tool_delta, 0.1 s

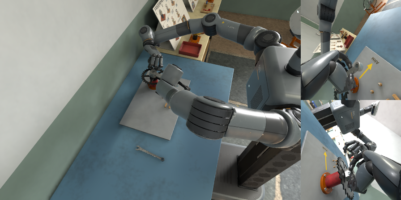R -2 738 772, -17 73 -66, 54 -49 -68, 0, tips 14 33 107, 25 54 109, 6 45 64, -14 43 56. L 75 743 696, -28 94 21, -41 8 -91, 4, tips 17 -31 107, 25 -59 109, 6 -45 63, -14 -43 56. Camera 1682, -2 79 61, 100 3 0

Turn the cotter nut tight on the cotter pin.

R501500505501500500504t501497501i501503500m500499500r500499501 L500501501500500500496t502491497i499511494m500500500r500500500
